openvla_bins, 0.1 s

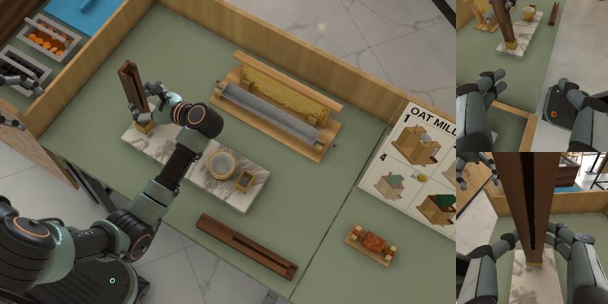R -231 -136 1336, -75 -27 60, 54 -77 33, 34, tips 0 -25 145, 12 26 146, -12 26 146. L -514 -113 1324, 76 43 49, -28 89 -35, 86, tips 0 52 145, 12 -51 147, -12 -50 147. Base. Camera 1365, 0 -40 -92

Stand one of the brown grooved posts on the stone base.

128 130 132 128 128 128 38 128 128 128 128 128 128 128 128 128 128 128 128 128 128 128 174 128 128 128 128 128 128 128 128 128 128 128 128
